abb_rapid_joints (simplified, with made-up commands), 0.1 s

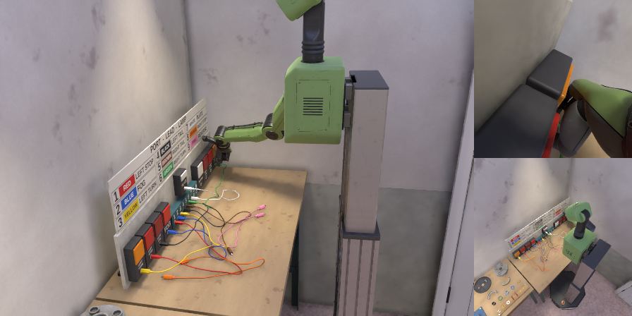R joints 21 35 51 -61 87, 486 -578 42, 19 4 -98, -6 -100 -6, 1, tips 16 35 106, 19 56 109, 7 45 63, -10 43 56. Torso joints 845. Base. Camera 37 1284 877, 18 -91 -39, -98 -17 -4
MoveAbsJ [20.7,35.1,50.9,-61.2,87.3], v10, fine, tool0;
g_MoveTo 0.9;
Set_thumb [16.3,34.5,106.3];
Set_index [18.6,55.9,108.7];
Set_middle [6.8,45.0,62.7];
Set_ring [-9.9,42.9,56.0];
Set_torso [845.1];
Set_base [0.0,0.0,0.0];

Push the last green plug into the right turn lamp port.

MoveAbsJ [22.1,34.6,50.0,-60.8,87.2], v100, fine, tool0;
g_MoveTo 0.0;
Set_thumb [20.0,55.3,93.4];
Set_index [23.6,33.7,90.7];
Set_middle [6.8,45.0,62.8];
Set_ring [-9.9,42.8,56.1];
